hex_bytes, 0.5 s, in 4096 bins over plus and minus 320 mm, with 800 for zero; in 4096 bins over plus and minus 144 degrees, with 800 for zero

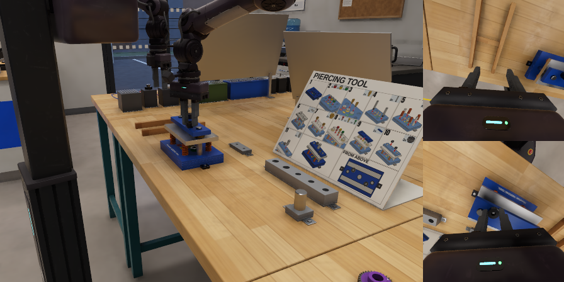R -67 271 967, 0 100 0, -86 0 52, 25. L -201 213 1285, 1 100 0, 59 0 -81, 60. Base. Camera 403, 0 33 94, 100 1 0

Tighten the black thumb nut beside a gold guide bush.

800800804800800863A3C800800800800800800748800800800
